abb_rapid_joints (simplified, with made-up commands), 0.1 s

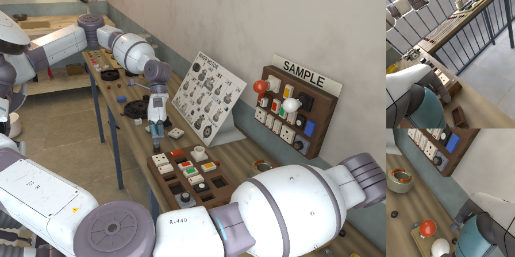R joints 127 63 -85 58 110 -66 -39, 869 -624 114, 0 1 -100, 87 50 1, 32, tips 21 21 153, 21 94 155, 9 54 93. L joints 138 36 -104 111 122 -51 -44, 603 -51 66, 0 0 -100, 29 96 0, 37, tips 21 -18 153, 21 -97 155, 8 -54 93. Torso joints 293. Camera 314 -902 686, 39 74 -54, 90 -44 4
T_ROB_R: MoveAbsJ [127.3,63.2,-85.0,57.6,110.0,-65.9,-39.1], v10, fine, tool0;
T_ROB_R: g_MoveTo 32.5;
T_ROB_R: Set_thumb [21.0,21.4,153.3];
T_ROB_R: Set_index [21.4,94.5,154.8];
T_ROB_R: Set_middle [8.5,54.0,92.9];
T_ROB_L: MoveAbsJ [137.7,35.6,-103.7,111.0,121.7,-51.0,-43.9], v10, fine, tool0;
T_ROB_L: g_MoveTo 36.8;
T_ROB_L: Set_thumb [21.1,-18.3,153.2];
T_ROB_L: Set_index [21.2,-96.7,154.9];
T_ROB_L: Set_middle [8.3,-54.4,92.7];
Set_torso [293.0];

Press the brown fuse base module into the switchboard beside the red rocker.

T_ROB_R: Set_thumb [21.1,21.1,153.3];
T_ROB_R: Set_index [21.2,94.8,154.8];
T_ROB_R: Set_middle [8.5,54.6,92.5];
T_ROB_L: g_MoveTo 37.2;
T_ROB_L: Set_thumb [21.1,-18.4,153.2];
T_ROB_L: Set_index [21.1,-96.8,154.9];
T_ROB_L: Set_middle [8.8,-54.6,93.1];
